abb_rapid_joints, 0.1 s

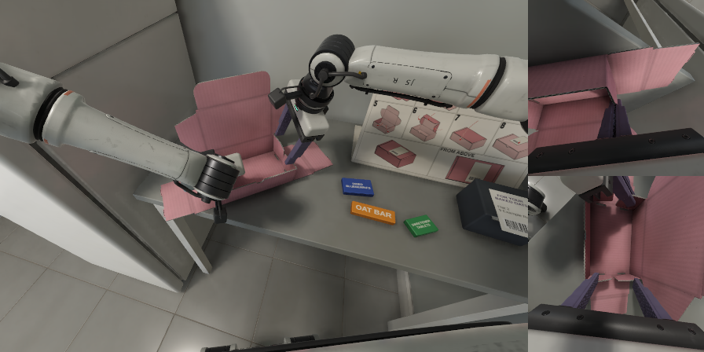R joints 91 33 -94 89 -97 69 -44, 573 -107 94, 27 18 -95, 94 17 30, 80. L joints 103 10 -130 106 -133 75 -50, 556 103 49, 71 21 -67, -29 96 0, 2. Torso joints 308. Base. Head -6 50. Camera 145 -7 492, 63 -6 -77, -10 -100 0
T_ROB_R: MoveAbsJ [90.8,32.9,-93.7,89.3,-96.9,69.2,-43.5], vmax, fine, tool0;
T_ROB_R: g_MoveTo 80.1;
T_ROB_L: MoveAbsJ [103.5,10.0,-130.2,106.0,-133.4,74.6,-50.1], vmax, fine, tool0;
T_ROB_L: g_MoveTo 2.0;
Set_torso [307.8];
Set_base [0.0,0.0,0.0];
Set_head [-5.6,50.5];

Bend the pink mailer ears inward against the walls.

T_ROB_R: MoveAbsJ [89.8,33.2,-94.3,89.7,-98.1,68.0,-43.2], vmax, fine, tool0;
T_ROB_R: g_MoveTo 81.2;
T_ROB_L: MoveAbsJ [103.3,9.8,-130.1,105.6,-133.4,74.5,-50.2], vmax, fine, tool0;
T_ROB_L: g_MoveTo 0.0;
Set_base [-0.1,-0.1,0.0];
Set_head [-5.5,50.4];
